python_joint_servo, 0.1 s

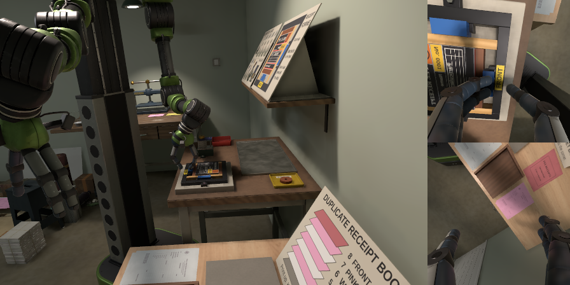R joints 42 64 23 -28 -116 -47, 529 -683 272, 0 0 -100, 100 0 0, 126, tips 0 -75 146, 12 74 147, -12 74 147. L joints -35 4 88 38 -107 71, 351 -48 65, -1 0 -100, -87 -49 1, 24, tips 0 21 146, 12 -19 147, -12 -20 146. Torso joints 747. Base. Camera 1013 -891 473, -50 82 -29, 86 50 -7
right.servo_j([0.726, 1.113, 0.394, -0.493, -2.017, -0.825])
right.gripper.move(0.126)
right.move_thumb(0.000, -0.075, 0.146)
right.move_index(0.012, 0.074, 0.147)
right.move_middle(-0.012, 0.074, 0.147)
left.servo_j([-0.611, 0.063, 1.535, 0.658, -1.873, 1.240])
left.gripper.move(0.024)
left.move_thumb(0.000, 0.021, 0.146)
left.move_index(0.012, -0.019, 0.147)
left.move_middle(-0.012, -0.020, 0.146)
torso.move(0.747)
base.move(0.000, 0.000, 0.000)

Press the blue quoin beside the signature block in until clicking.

right.servo_j([0.726, 1.123, 0.374, -0.491, -2.007, -0.819])
left.servo_j([-0.611, 0.066, 1.505, 0.654, -1.853, 1.224])
left.gripper.move(0.023)
left.move_index(0.012, -0.020, 0.147)
